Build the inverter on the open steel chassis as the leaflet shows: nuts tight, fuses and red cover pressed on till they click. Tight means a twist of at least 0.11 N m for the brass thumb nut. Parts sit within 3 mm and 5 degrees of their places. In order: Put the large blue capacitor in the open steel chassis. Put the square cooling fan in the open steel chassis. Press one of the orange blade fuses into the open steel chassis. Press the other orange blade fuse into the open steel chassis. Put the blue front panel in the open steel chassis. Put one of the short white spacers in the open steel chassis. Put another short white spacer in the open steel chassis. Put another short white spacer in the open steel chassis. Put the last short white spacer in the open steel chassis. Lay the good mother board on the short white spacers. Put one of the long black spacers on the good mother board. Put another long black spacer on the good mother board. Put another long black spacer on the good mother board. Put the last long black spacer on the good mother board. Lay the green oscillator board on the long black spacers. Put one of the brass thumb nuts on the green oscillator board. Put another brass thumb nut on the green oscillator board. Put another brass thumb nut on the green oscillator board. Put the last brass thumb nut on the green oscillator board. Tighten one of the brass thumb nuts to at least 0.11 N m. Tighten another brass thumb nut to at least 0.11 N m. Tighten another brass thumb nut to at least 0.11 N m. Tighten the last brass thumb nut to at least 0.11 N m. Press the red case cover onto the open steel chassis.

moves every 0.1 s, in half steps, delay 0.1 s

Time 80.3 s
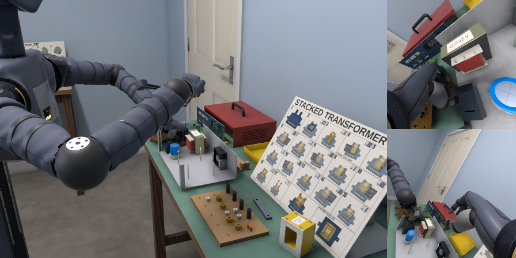C521 R493571507502575566527436572007t515531624i516562625m506544575r491540566l479539560e450566389 L483641569500600501416500446008t517470606i518437607m506456574r490460566l478461560e414577619

Lt500497500i500505500
Lt500500499i500501499
Lt500498498i500503498m500500497r500500498l501500498
Lr500500497
Lt501496499i501504499m500500497r500500497l501500497
Lt500497499m500500497r500500497
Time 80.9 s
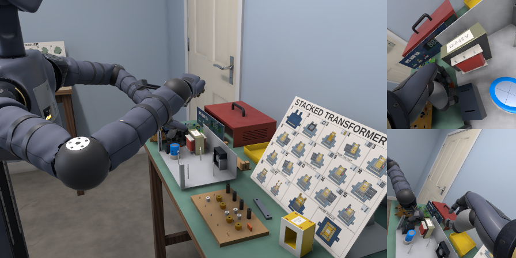C521 R493571507502575566527436572007t515531624i516562625m506544575r491540566l479539560e450566389 L483641569500600501416500446007t518469606i518439607m506456571r490460563l479461558e414577619

Lm500500497r500500497l500500498
Lm500500497r500500497l500500498
hold
L500500500m500500497r500499498l500499498
L500494500
L500488500
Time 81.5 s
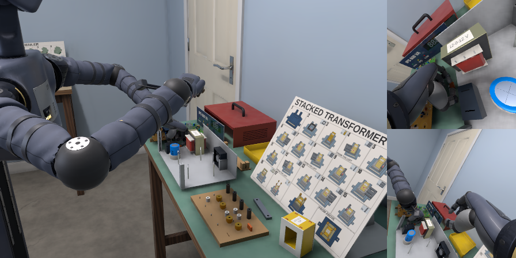C521 R493571507502575566527436572007t515531624i516562625m506544575r491540566l479539560e450566389 L483640569500600501416500446006t518469607i518439608m506456567r490460559l479460554e414577619

L500484500m500499499r499499499l500499498
L500484500
L500484500
L502484500
L502486500
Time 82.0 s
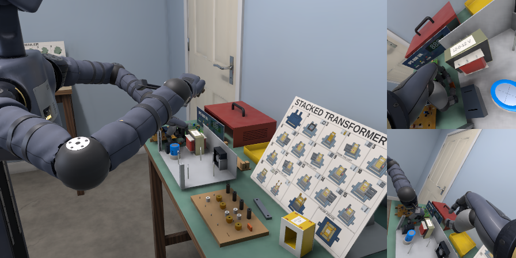C521 R493571507502575566527436572007t515531624i516562625m506544575r491540566l479539560e450566389 L483637568500600501416500446007t518469607i518439608m506455565r490458558l478459552e414576619

L500486500
L498488500
L500490500
L500496500
hold
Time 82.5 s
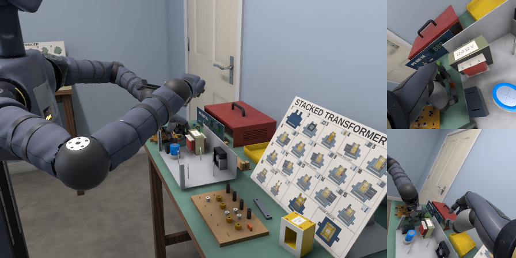C521 R493571507502575566527436572007t515531624i516562625m506544575r491540566l479539560e450566389 L483633569500600501416500446007t518469607i518439608m506455565r490458558l478459552e414574619

hold
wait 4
R500504518500500498500 L500480500
R498510534499502496500 L500454500498500500500
R498518534 L500424498496502499500e498466508
R500520527 L502404490494506501500e500458508
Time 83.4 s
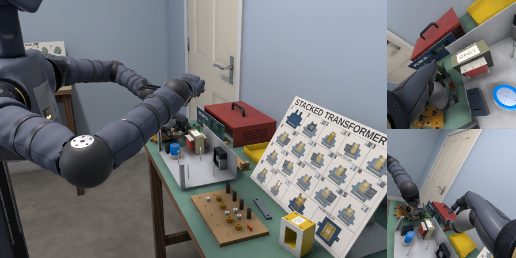C521 R493573511504575566527436572007t515531624i516562625m506544575r491540566l479539560e452565391 L483629568500600500416500446007t518469607i518439608m506455565r490458558l478459552e414573620

R499514514500500498500 L507404473484518498500e491464510
R500504502 L513420456472528497500e487472509
L515442444466534496500
L519458439462536495500
L519468437460538496500
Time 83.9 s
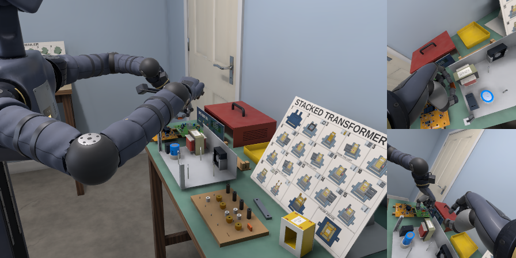C521 R493576514505575566526435572007t515531624i516562625m506544575r491540566l479539560e454566394 L485606559500598481407493464007t518469607i518439608m506455565r490458558l478459552e412565622

L519470437458538496500
L519470437458538494500
L520470435458538494500
L522470435460538496500
L521472437460538496500
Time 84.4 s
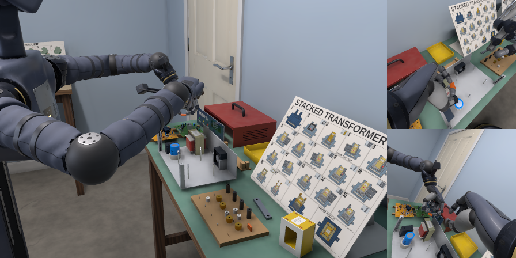C521 R493575514505575566526435572007t515531624i516562625m506544575r491540566l479539560e454566394 L490597540490585447401490503007t518469607i518439608m506455565r490458558l478459552e413567622

L520476443464534495500
L516480452470528495500
L510486465478520497500
L508492477486512499500
L505496489492504500500
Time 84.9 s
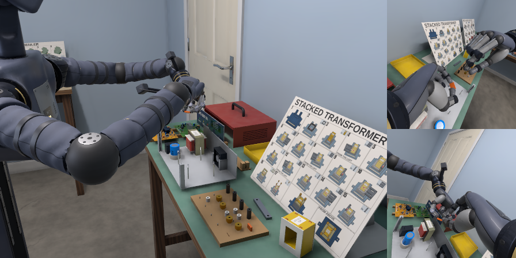C521 R493575514505575566526435572007t515531624i516562625m506544575r491540566l479539560e454566394 L494589525474567430406499533007t518469607i518439608m506455565r490458558l478459552e421575615

hold
hold
hold
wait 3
R501506506
R501512513
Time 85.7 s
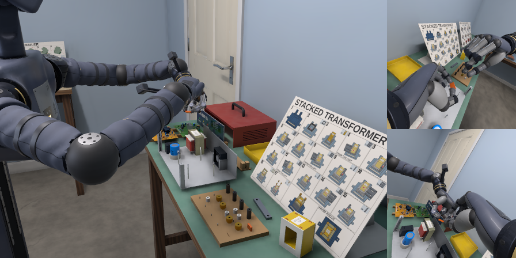C521 R493575514505575566526435572007t515531624i516562625m506544575r491540566l479539560e454566394 L495589523473564428406500535007t518469607i518439608m506455565r490458558l478459552e422576614

R501516515
R501518515
R501516515
R501514513
hold
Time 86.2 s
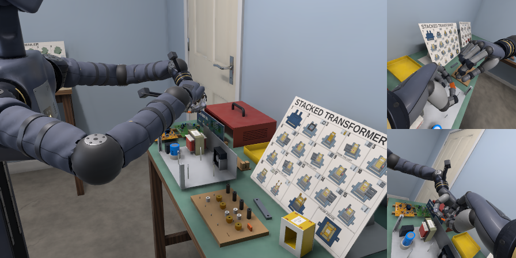C521 R494580518505575566526435572007t515531624i516562625m506544575r491540566l479539560e455567397 L495589523473564428406500535007t518469607i518439608m506455565r490458558l478459552e422576614

hold
hold
hold
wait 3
R499504504498500501500
R501510506
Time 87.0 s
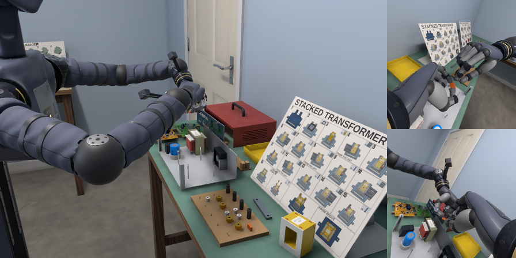C521 R494581519505575566526436572007t515531624i516562625m506544575r491540566l479539560e455568397 L495589523473564428406500535007t518469607i518439608m506455565r490458558l478459552e422576614

R502512509498498500500
R500512508498498500500
R500510508
R500510508498500501500 Lt500498499i500505497r500499499
R501510506
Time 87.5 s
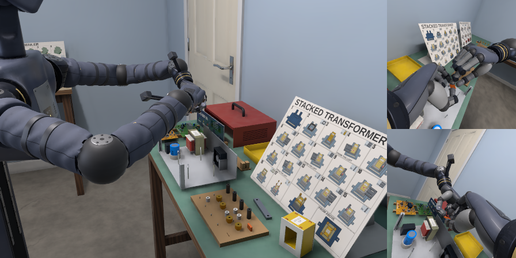C521 R494584521504576564526437573007t515531624i516562625m506544575r491540566l479539560e456569399 L495589523473564428406500535007t518469607i518439608m506455565r490458558l478459552e422576614

R501506504500500500500
R499504504
hold
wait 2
Rt500504500i500496500
hold
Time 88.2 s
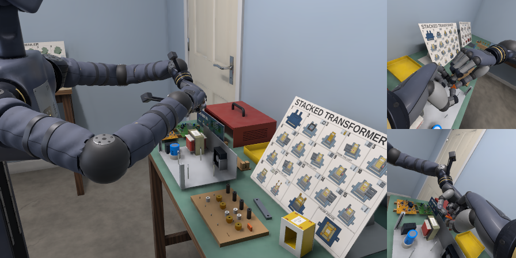C521 R494585522504577564526438574007t515531624i516562625m506544575r491540566l479539560e457569401 L494589523473564428406500535007t518469607i518439607m506455565r490458557l478459552e422576614

Rt500504500i500496500
Rt500499500i500496500
Rt500499500i500496500
Ri500496500 L498500500
Ri500495500
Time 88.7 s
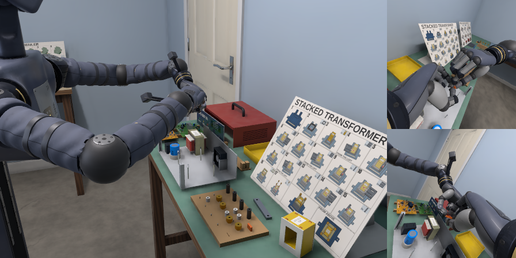C521 R494585522504577564526438574002t515533624i516556625m506544575r491540566l479539560e457569401 L495589524473564428406500535007t518469607i518440607m506455565r490458557l478459552e422576614

Rt500501500
Rt501509498i501493497m500500499r499500499l500500499
Rt502520494i503484493m500500497r500500497l500500498
Rt503528489i505476487r500500497l500500497
Rt503527488i505474486m500500497r500500497
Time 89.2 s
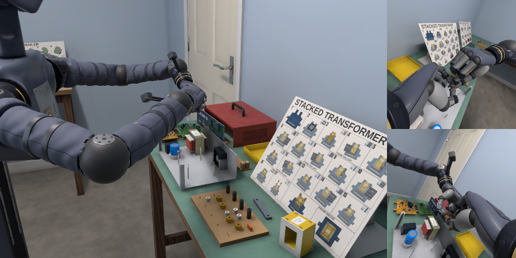C521 R494585522504577564526437574000t515536624i517551625m506544573r490540565l479539559e457569401 L494589523473564428406500535007t518469607i518440607m506455565r490458557l478459552e422576614

Rm500500497r500500497l501501497
Rm500500497r500500497
Rt504525489m500500497r500500497l501501498
Rm500500497r500500497l500500498
hold
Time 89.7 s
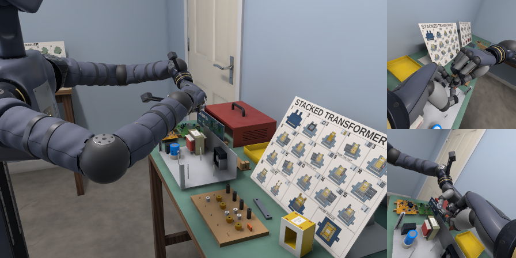C521 R494585522503577564526437574000t515538624i517552625m506544569r490540560l479540555e457569401 L494589523473564428406500535007t518469608i518440607m506455565r490458557l478459552e422576614

Rm500500497r500501498l500500498 Lt499498499i500502500
Lt500501500i500500501
Rm500500497r499501499l500501499 Lt500502500i500498500
Lt500503500i499497499
Rm500501498r499501499l500501499 Lt500504500i499496500
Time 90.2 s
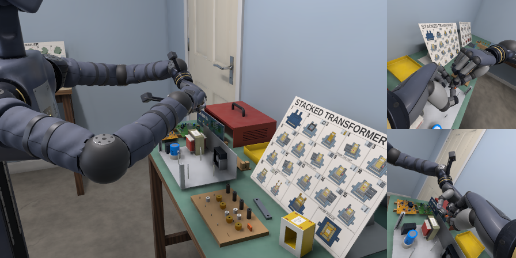C521 R494585522504577564526438574000t514538624i517552625m507544564r490541557l479541552e457569401 L494589523473564428406500535009t518471607i518439607m506455565r490458557l478459552e422576614

Lt499505499i499493500m500501504r500502503l501502502
Lm500500506r500503504l501502503
Rr500502499 Li499496500m500501507r500501506l500501506
Lm500500505r500500505l500500504
Ll500500503
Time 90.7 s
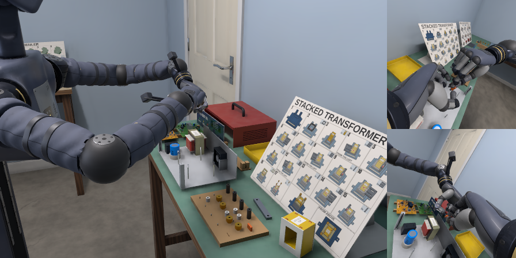C521 R494585522504577564526437574000t514538624i517552625m507545562r490543556l478541551e457569401 L494589523473564428406500535017t517476606i517431607m506456572r490460562l478461556e422576614

Lm500500502r500500502l500500502
Lr500500502
hold
Ll501500501
hold
R499494496 L499504504
R499484487 L500510508
R498478481 L501516513
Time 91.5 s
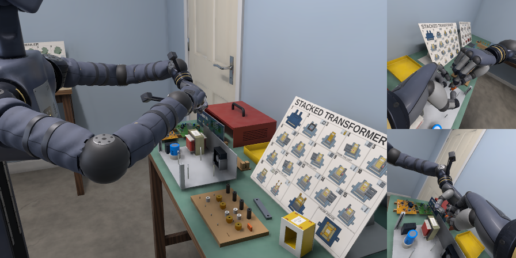C521 R494585522503577564526438574000t514538624i517552625m507545562r490543556l478541551e457569400 L494589524473564428406500535018t517476606i517431607m506457574r490460566l479461560e422576614

R499476479 L501518515
R499476479t505525489 L500518516
R498476481 L501518515e493498504
R499484485 L500512510
R499492494
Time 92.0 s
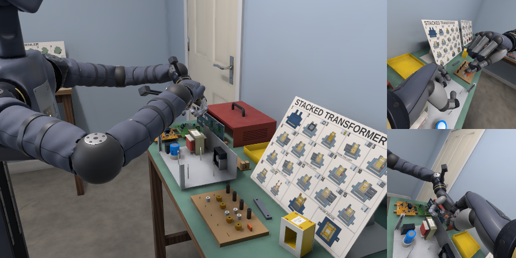C521 R494578517504577564526437574000t515538624i517552625m507545562r490543556l478541551e455566396 L495594528473564428406500535018t517476606i517431607m506457574r490460566l479461560e420578615

L500502502
hold
L500500500
L497500505504500499500
L492498515511498498500
L487498530519494496500
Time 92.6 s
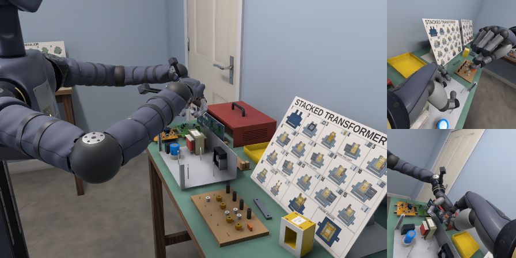C521 R494577516503577564526438574000t515538624i517552625m507545562r490543556l478541551e455566396 L494595529473565429406500535018t517476606i517431607m506457574r490460566l479461560e419577616

L481500547530490495500
L473500561540486495500
L469498571547484495500
L465500576551484494500
Rt506525489i505474486 L465502578553484494500
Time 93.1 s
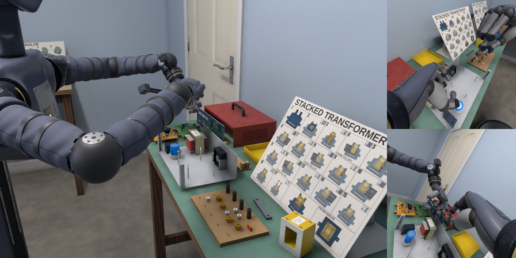C521 R494577516503577564526437574000t515538624i517552625m507545562r490543556l478541551e455566396 L489595544483585450403495524018t517476606i517431607m506457574r490460566l479461560e411568622

L467502578553484494500
L467502578553482494500
L467504578553482494500
L467504576553484494500
L469506571548486495500
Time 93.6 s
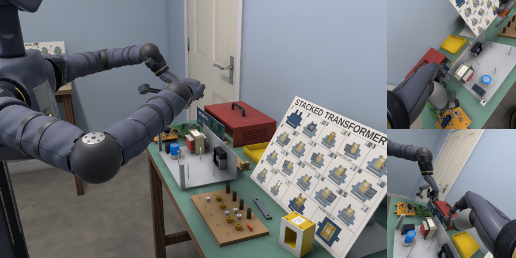C521 R494577516503577564526437574000t515538624i517551625m507545562r490543556l478541551e455566396 L480597567494600495400495504018t517476606i517431607m506457574r490460566l479461560e402562627

L473506561544486496500
L481512545533490498500
L490522526519494498500
L495524513508498500500
L497512503504500501500
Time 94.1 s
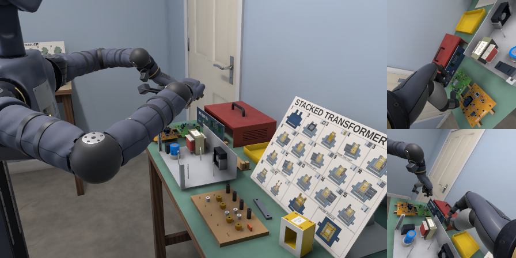C521 R494577516503577564526437574000t515538624i517551625m507545562r490543556l478541551e455566396 L474600583498596528400500492018t517476606i517431607m506457574r490460566l479461560e398561628

hold
L500500498
hold
R499502504498504501500 L504502501498504500500
R495506511495510503500 L508502502497510497500
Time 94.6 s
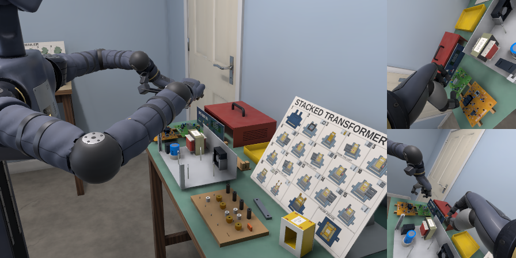C521 R494577516504577564526437574000t515538624i517551625m507545562r490543556l478541551e455566396 L474601584497595530400500492018t517476606i517431607m506457574r490460566l479461560e398562628

R494508517495512505500 L512502503495514497500
R491510519494514507500e507422514 L511504505493514496500
R494510517494516509500e506412518 L511504505493514496500e477492509
R492508517494514509500e504434519 L512504503493516496500
R490510516494512507500e507482520 L514504503493516494500
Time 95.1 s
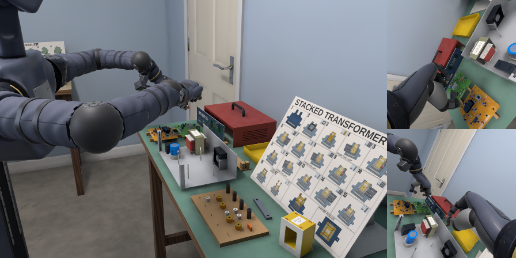C521 R492580520507580559538443573000t515538624i517551625m507545562r490543556l478541551e456550398 L477602584503597525400502503018t517476606i517431607m506457574r490460566l479461560e393561630

R487518528489520512500e517540525 L520508503487524493500
R485524544483536519500e528562548 L531512507481538491500
R485528556483546521500e533548578 L538514511478546489500
R483528562481548520500e531520594 L542516514476550488500
R482528559480548522500e526498607 L542516514477550486500e498502501
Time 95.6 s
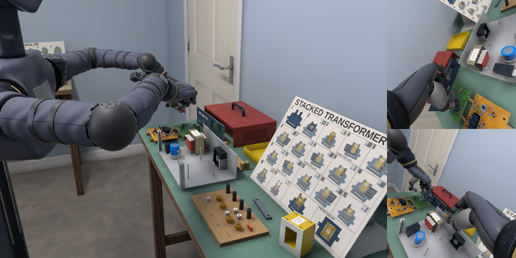C521 R489586529509588548563458566000t515538624i517551625m507545562r490543556l478541551e462556410 L485605585514599509406511531018t517476606i517431607m506457574r490460566l479461560e387561631

R483528554480546522500 L542514512479546487500e517514496
R482530551481542520500 L541514510480542487500e530528493
R481532555480544522500 L537526509482538489500e540538489
R482540557480544522500 L529534507484532490500e540540487
R483560554481540520500 L516540504491518494500
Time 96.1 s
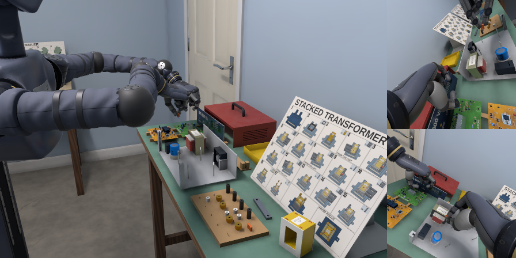C521 R484594544505596528592484537000t515538624i517551625m507545562r490543556l478541551e466554440 L496610587523596482428529563018t517476606i517431607m506457574r490460566l479461560e392566629

R484582541484534515500 L504538501497506497500
R491590522492520508500 L500520498
R497586505497508503500e491568522
R499568498e493566502
R500544500e494546499 L499500498
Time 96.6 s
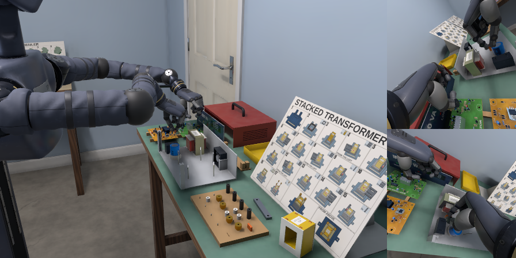C521 R481616553499599516599499513000t515538624i517551625m507545562r490543556l478541551e463565460 L498617588524594475434534567018t517476606i517431607m506457574r490460566l479461560e396571628

R500520500 L498500500
hold
R500500500
hold
hold
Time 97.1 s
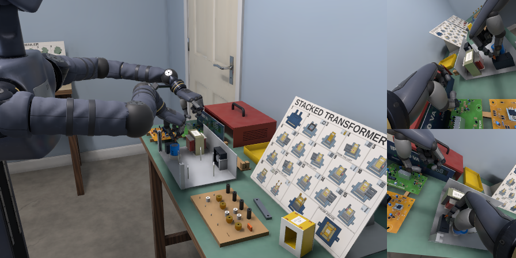C521 R481622553499599516599499513000t515538624i517551625m507545562r490543556l478541551e462571460 L498617588524594475434534567018t517476606i517431607m506457574r490460566l479461560e396571628

hold
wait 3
L500498498
hold
hold
R500500500501494502500
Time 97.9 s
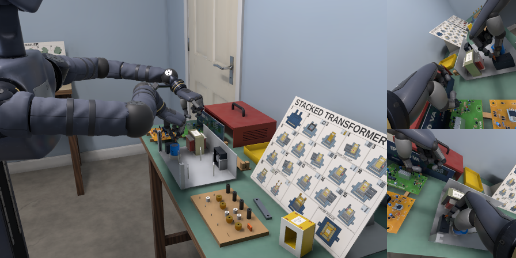C521 R481622553499599516599499514000t515538624i517551625m507545562r490543556l478541551e462571460 L498617588524594476434534567018t517476606i517431607m506457574r490460566l479461560e396571628

R500502500501490502500
hold
R498502500
R498502500
R500504500
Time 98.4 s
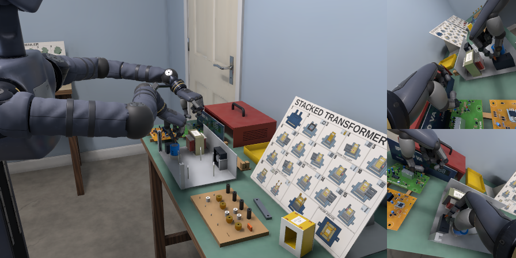C521 R481622553497599517598500518000t515538624i517551625m507545562r490543556l478541551e462571459 L498617588524594476434534567018t517476606i517431607m506457574r490460566l479461560e396571628

R500504500
hold
R500504500
hold
hold
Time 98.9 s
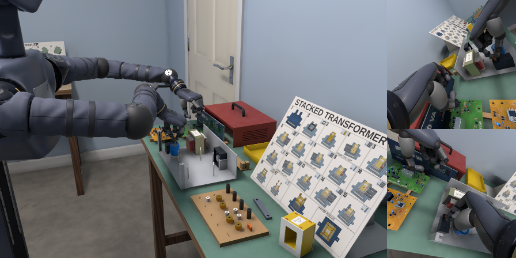C521 R481623553497599517598500518000t515538624i517551625m507545562r490543556l478541551e462571459 L498617588524594476434534567018t517476606i517431607m506457574r490460566l479461560e396571628

R500506500t505530486i506470483
R500508500t506535481i508465478
R500510500i508465477
R500510500t507535480i508464476
R500510500t507535481
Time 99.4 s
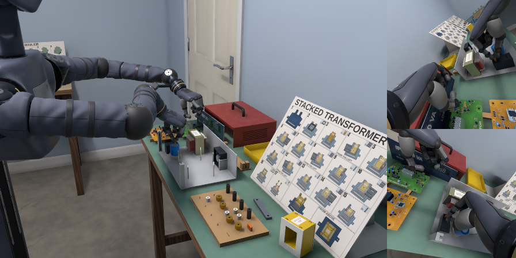C521 R481623553497599517598500518000t515539623i517551625m507545562r490543556l478541551e462572459 L498617587524594476434534567018t517476606i517431607m506457574r490460566l479461560e396571628

Ri508465477
hold
hold
R500514498
R500520498
R500524500
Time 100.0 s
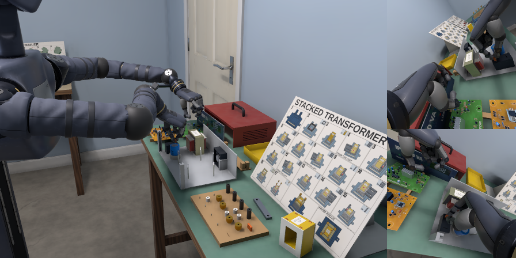C521 R481624553497598517598500518000t515539623i517552625m507545562r490543556l478541551e462572459 L498617587524594476434534567018t517476606i517431607m506457574r490460566l479461560e396571628

R500526500500500502500e496522501
Re496522501
Rt506536480i508464476
hold
hold
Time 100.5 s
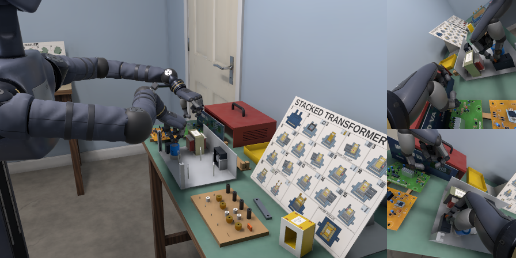C521 R481625553497598518598500518000t514539623i517551625m507545562r490543556l478541551e462574459 L498617587524594476434534567018t517476606i517431607m506457574r490460566l479461560e396571628

R500510500
R500504500 L501502502
R500498500
R500496500
R500496500 L500498498
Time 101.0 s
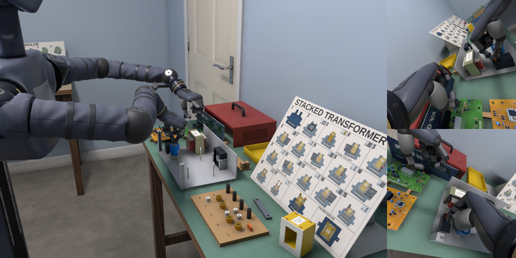C521 R481624553496598517598500518000t514539623i517552625m507545562r490543556l478541551e462574459 L498617588524594476434534567018t517476606i517431607m506457574r490460566l479461560e396571628

hold
hold
hold
Rt503519492i504480490
R500500500t501500500i500499500
Rt500499500i500501500
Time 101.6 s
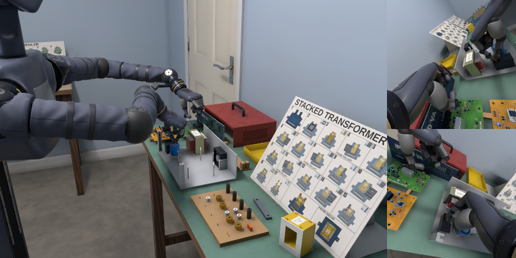C521 R481624553496598517598500518000t514539623i517552625m507545562r490543556l478541551e462574459 L498617588524594476434534567018t517476606i517431607m506457574r490460566l479461560e396571628

Rt500498500i500502500
Rt500497499i500503499
Rt501496500i500506500m500500502r500499502l500499502
Rt501496501i499506500m500497504r500500504l501497503
Rt501499501m500500505r500499504l500498505
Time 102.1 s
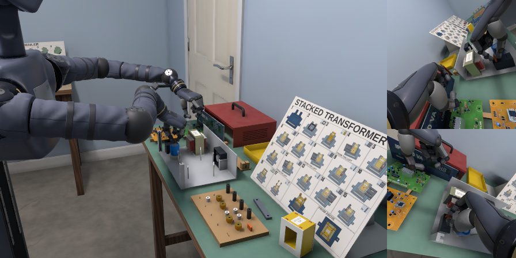C521 R481624553497598517598500518001t514534623i517556625m507545563r490543556l478541551e462574459 L498617588524594476434534567018t517476606i517431607m506457574r490460566l479461560e396571628

Rm500498506r500497504 Li500499501
Rm500500507r500497504l500500502 Lt501502504i500496506m500500504
Rr500499505l501500502 Lt501511513i501485515m499496522
Rm500501503 L500500500t500524517i503473516m498475542
Rm499501502r500500502l501500502 Lt498531511i504473509m500451542
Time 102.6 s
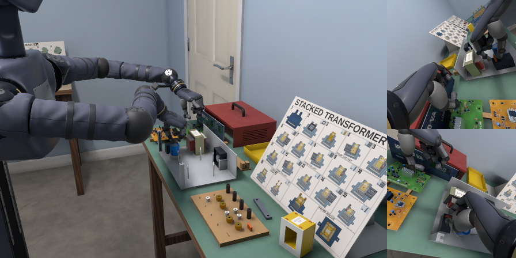C521 R481624553497598517598500518004t515533624i516560625m507543572r490540564l478539557e462574459 L498617588524594476434534567024t518480612i517424616m506457582r490460566l479461560e396571628

Rr500500501l500500502 Lt499523504i506482502m501451527
Rm500500501 Lt498511499i504492499m502465507
Lt499504499m501481501
hold
Lm500495500
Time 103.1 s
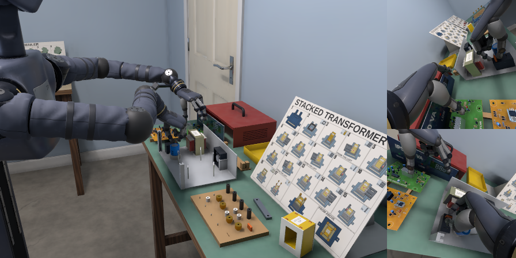C521 R481624553497598517598500518004t515533624i516560625m506544574r490540566l478539559e462574459 L498617588524594476434534567096t515511623i523395624m506398625r490460566l479461560e396571628

R498498500t500499500i500501500 Lt500494501i500506501m500503500
R500480498 Lt500485501i500515501m500511500
R504460493 Lt500485501i500514501m500512500
R517454463500498500500 Lt500488500i501511500m500511500
R532460427 Lt500488500i501511500m500512500
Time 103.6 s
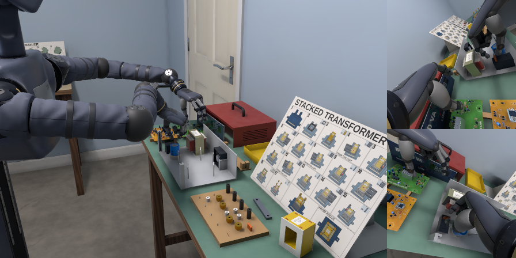C521 R481620553497598517598500518005t515532624i516561625m506544575r490540566l478539559e462572458 L498617588524594475434534567078t515499625i523408626m506404625r490460566l479461560e396571628

R545474400502496500500e518484397 Lt500487500i500511500m500512500
R552492387502494500500e511490385 Lt500488500i500511500m500512500
R552500385e501494383 Lt500490500i500512500m500512500
R550500387500496502500 Lt500491500i500513500m500512500
R550500387500494502500 Lt500491500i500513500m500512500
